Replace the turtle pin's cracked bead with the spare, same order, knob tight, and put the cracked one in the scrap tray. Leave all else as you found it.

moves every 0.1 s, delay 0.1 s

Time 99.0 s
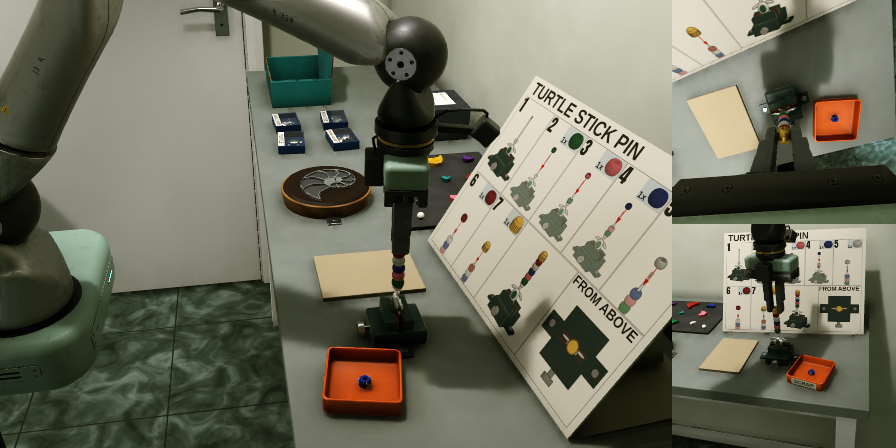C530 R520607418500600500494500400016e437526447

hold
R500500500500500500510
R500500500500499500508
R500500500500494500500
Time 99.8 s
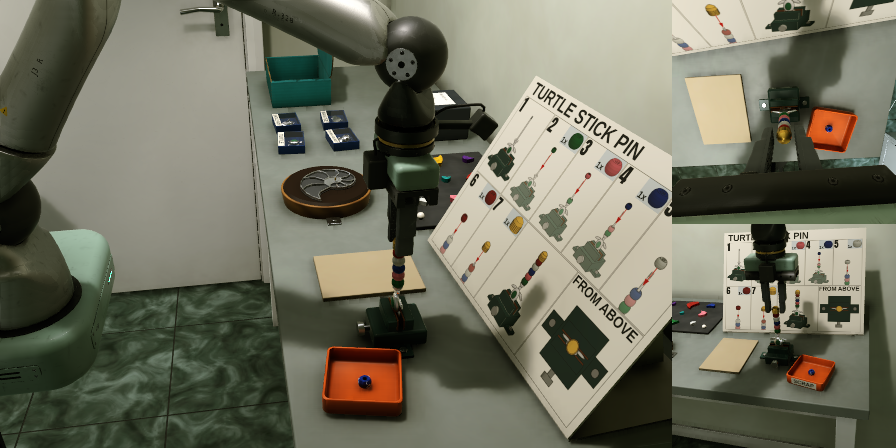C530 R520607418500600500528500404024e436526446

R500500500500449500500
R500500500500449500500
R500500500500449500500
R500500500500449500500
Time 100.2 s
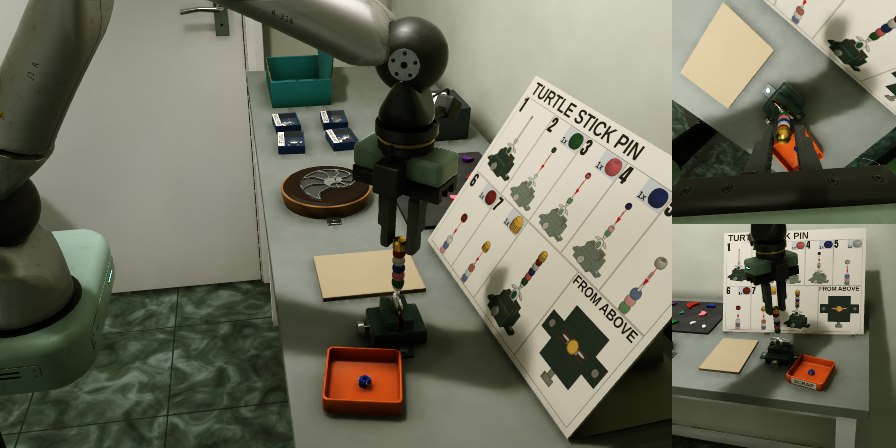C530 R520607418500600500588500452024e435525442

R500500500500449500500
R500500500500449500500
R500500500500449500500
R500500500501449500500
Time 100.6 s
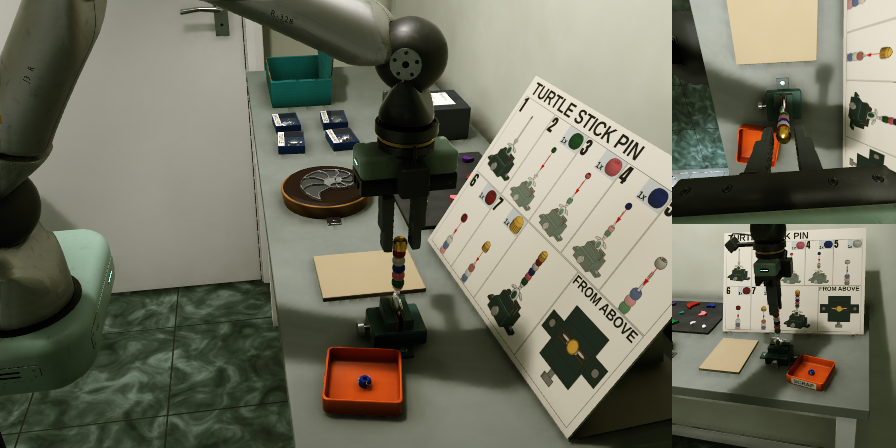C530 R520607418500600500596500529024e434525438

R500500500500449500500
R500500500500449500500
R500500500500449500500
R500500500500449500500
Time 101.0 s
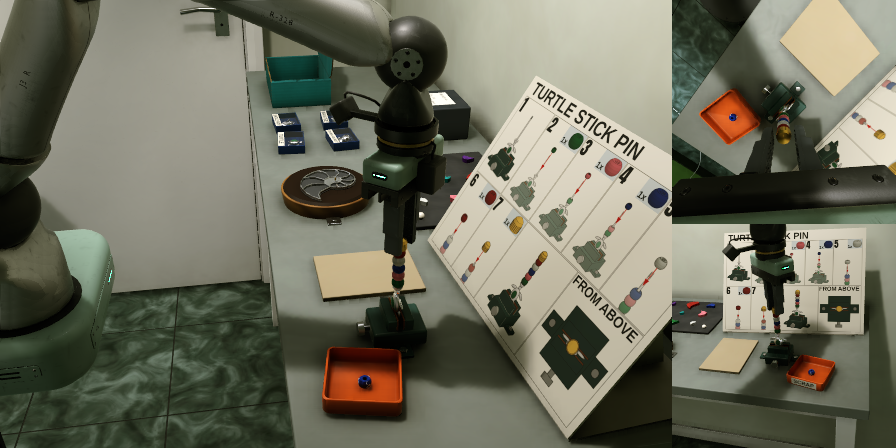C530 R520607418500600500546500589024e434525434

R500500500500449500500
R500500500500449500500
R500500500500448500500
R500500500500449500500e499502487
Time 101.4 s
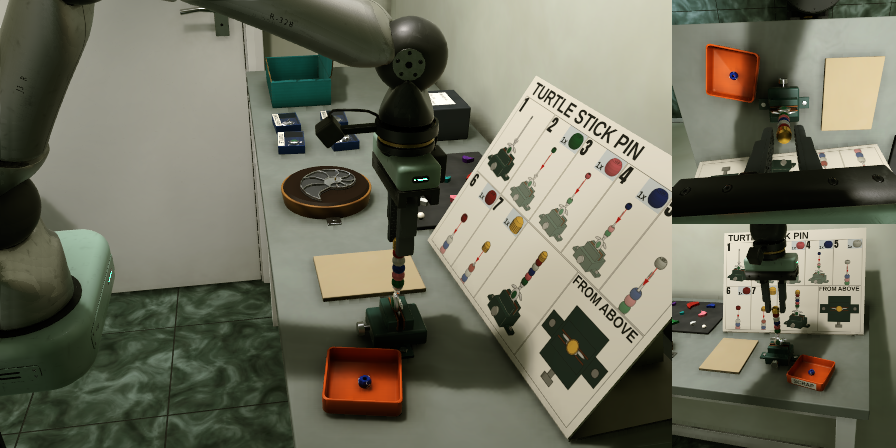C530 R520607418500600500469500595024e433525430

R500500500500449500500
R500500499500449500500
R500500501500449500500
R500500500500449500500
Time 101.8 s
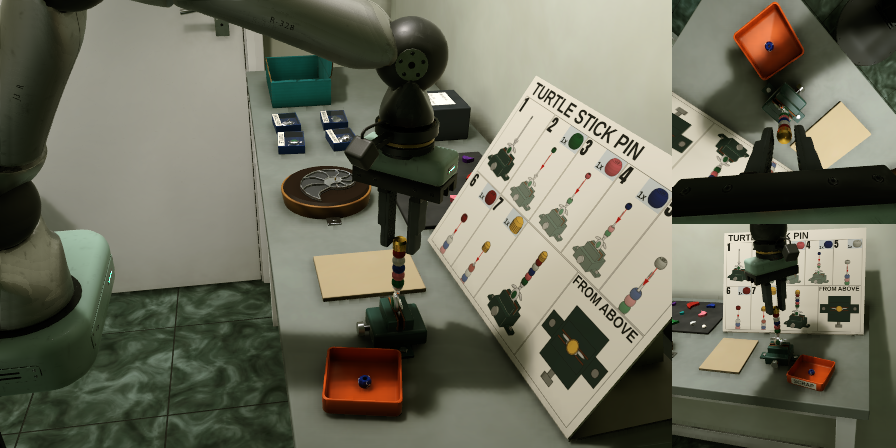C530 R520607418500600500415500553024e432526425

R500500500500449500500
R500500500500449500500
R500500500500449500500
R500500500500453500490
